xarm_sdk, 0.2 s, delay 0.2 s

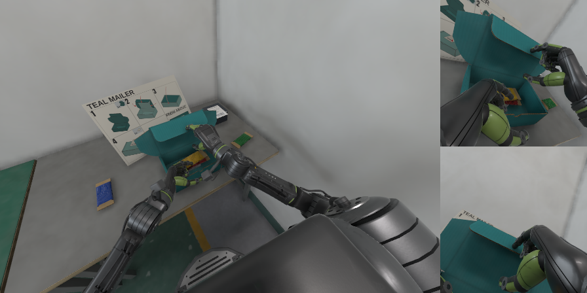R 519 -105 182, 78 37 -50, 52 7 85, 41, tips 15 6 125, 15 80 126, 6 44 74, -10 40 66, -22 40 59. L 415 -75 102, 13 -91 -39, -99 -14 0, 45, tips 15 -6 124, 15 -88 125, 6 -44 74, -10 -40 66, -21 -39 59. Base. Camera 91 -34 576, 62 -28 -73, -42 -91 0
right.set_servo_cartesian([519.1, -104.8, 181.9, 120.5, -7.9, 110.5])
right.set_gripper_position(359)
right.move_thumb(15.0, 6.3, 124.5)
right.move_index(15.3, 80.0, 125.9)
right.move_middle(6.0, 43.7, 74.2)
right.move_ring(-10.0, 40.1, 66.2)
right.move_little(-21.6, 39.6, 59.2)
left.set_servo_cartesian([414.6, -75.0, 101.5, -179.7, -67.0, -82.1])
left.set_gripper_position(395)
left.move_thumb(15.2, -6.1, 123.9)
left.move_index(14.9, -87.7, 125.0)
left.move_middle(6.1, -43.6, 73.7)
left.move_ring(-9.9, -40.4, 65.8)
left.move_little(-20.9, -39.1, 59.3)
base.move(0.0, 0.0, 0.0)

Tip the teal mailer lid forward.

right.set_servo_cartesian([522.0, -105.7, 176.8, 122.6, -8.0, 110.2])
right.set_gripper_position(356)
right.move_thumb(15.0, 5.9, 124.4)
right.move_index(15.5, 79.9, 125.4)
right.move_middle(6.0, 43.9, 74.3)
right.move_ring(-10.1, 40.1, 66.5)
right.move_little(-21.1, 39.7, 59.2)
left.set_servo_cartesian([414.9, -75.2, 97.9, -181.4, -67.5, -80.3])
left.set_gripper_position(393)
left.move_thumb(15.2, -5.9, 123.9)
left.move_index(15.0, -87.5, 125.0)
left.move_middle(6.1, -44.2, 73.2)
left.move_ring(-10.1, -40.5, 65.9)
left.move_little(-23.2, -38.0, 60.6)
base.move(0.0, -0.1, 0.0)
